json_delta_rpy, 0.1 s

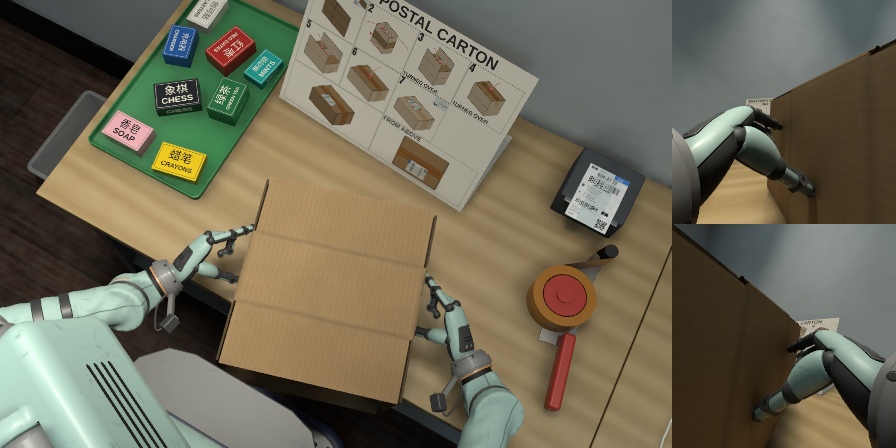R 413 -160 113, 14 88 -46, 79 18 59, 60, tips 11 -9 104, 12 91 103, 5 37 62. L 345 126 113, 52 -72 -46, -78 -19 -59, 57, tips 11 8 104, 13 -87 105, 5 -37 62. Base. Camera 90 -176 1245, 31 16 -94, 49 -87 1

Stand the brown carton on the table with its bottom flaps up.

{"right": {"position": {"x": -3.0, "y": 1.4, "z": -0.3}, "grip": 0.73}, "left": {"position": {"x": -3.5, "y": -0.4, "z": 0.2}, "rotation": {"roll": 0.1, "pitch": 0.1, "yaw": 0.4}}}
